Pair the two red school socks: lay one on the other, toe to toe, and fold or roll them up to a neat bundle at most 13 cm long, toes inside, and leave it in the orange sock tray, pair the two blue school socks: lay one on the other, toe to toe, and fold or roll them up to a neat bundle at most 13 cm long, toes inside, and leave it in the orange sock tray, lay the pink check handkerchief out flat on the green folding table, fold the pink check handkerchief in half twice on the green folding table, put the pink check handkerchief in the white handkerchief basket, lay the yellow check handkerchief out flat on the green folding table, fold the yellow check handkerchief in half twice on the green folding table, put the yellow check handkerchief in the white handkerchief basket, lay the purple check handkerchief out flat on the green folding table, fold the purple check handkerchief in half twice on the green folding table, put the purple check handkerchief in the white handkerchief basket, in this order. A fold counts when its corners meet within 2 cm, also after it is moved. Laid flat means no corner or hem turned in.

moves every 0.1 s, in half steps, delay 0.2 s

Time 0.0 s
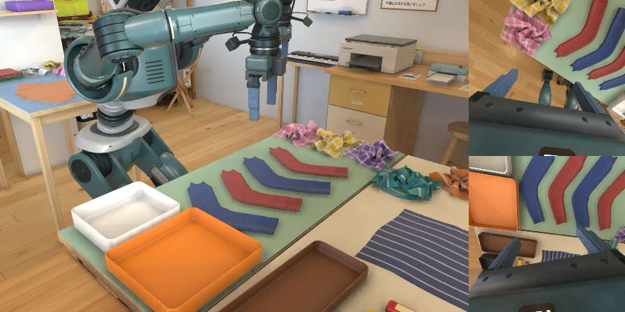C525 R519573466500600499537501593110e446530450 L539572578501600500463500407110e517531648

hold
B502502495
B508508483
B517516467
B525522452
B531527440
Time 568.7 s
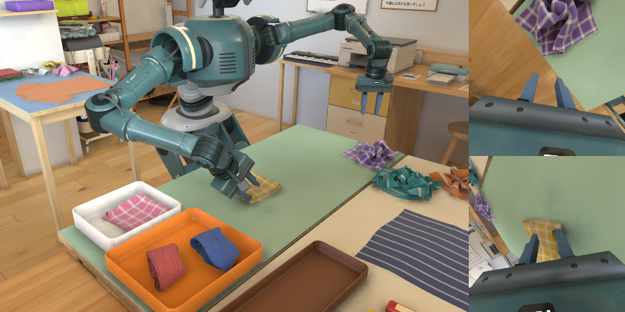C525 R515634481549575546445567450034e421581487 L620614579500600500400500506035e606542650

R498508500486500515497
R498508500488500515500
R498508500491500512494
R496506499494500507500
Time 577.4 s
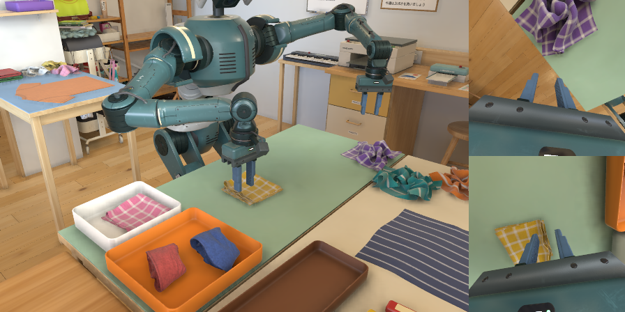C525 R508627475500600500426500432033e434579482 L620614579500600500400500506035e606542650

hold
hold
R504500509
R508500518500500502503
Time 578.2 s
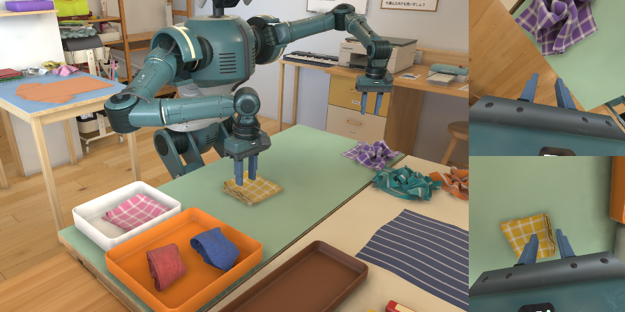C525 R510626480499600499426499432036e435579481 L620614579500600500400500506035e606542650

R523502541498500501500
R523502541499500504500
R521502538
R519502538500500502500
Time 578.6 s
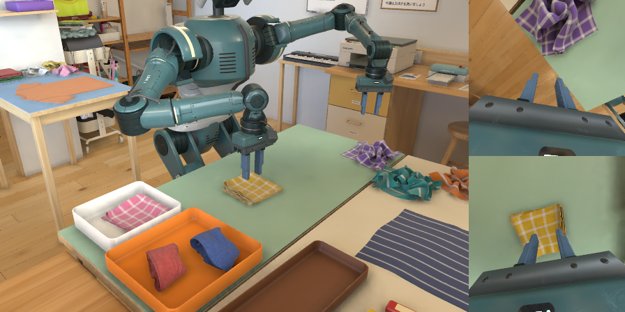C525 R514626488499600498426497432036e441580481 L620614579500600500400500506035e606542650

R518502535498500501500
R518502534498500501500
R519504532498500501500
R515506529500500502500
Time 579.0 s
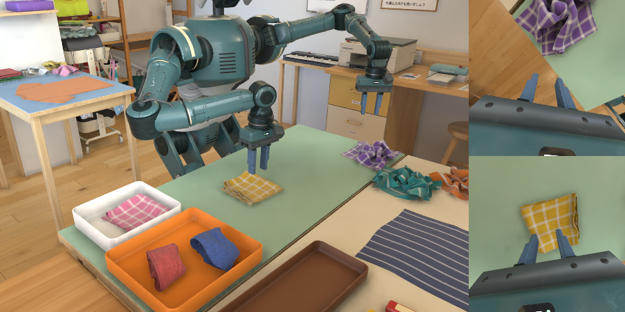C525 R519627497496600496426495433036e448583480 L620614579500600500400500506035e606542650

R515516531
R517528529
R514536524
R508540517
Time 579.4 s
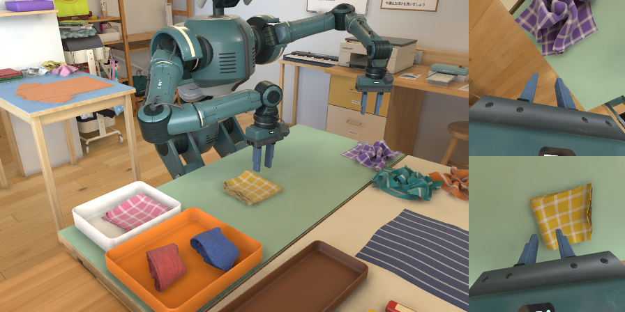C525 R523629504495600496426494433036e454586481 L620614579500600500400500506035e606542650

R504538509
R501532502
R500526500
R500520500
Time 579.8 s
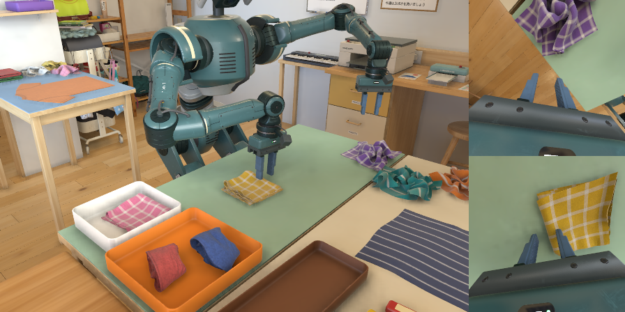C525 R524637507495600496426494432036e457590483 L620614579500600500400500506035e606542650

hold
R498506500
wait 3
R496506499500500500496
R495506497500500500490
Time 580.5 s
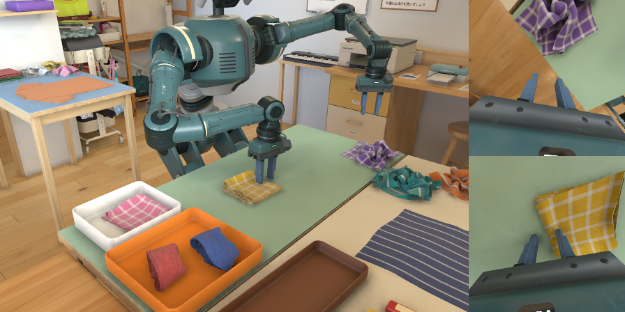C525 R525640507496600496426494433036e456591483 L620614579500600500400500506035e606542650

R493506494
R495506497502500500493
R495506497
R495506497500498500494
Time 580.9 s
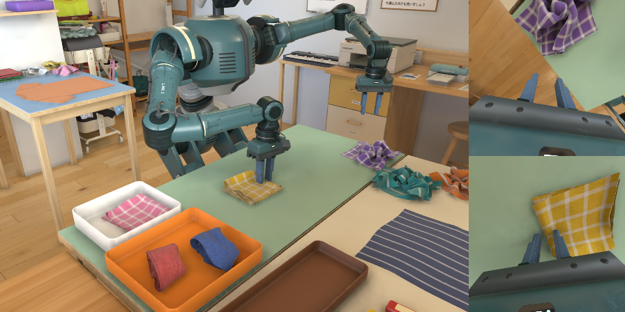C525 R524640506495600495426493433022e455591483 L620614579500600500400500506035e606542650

R495506497
R495506497502500500494
R493506496
R493506496
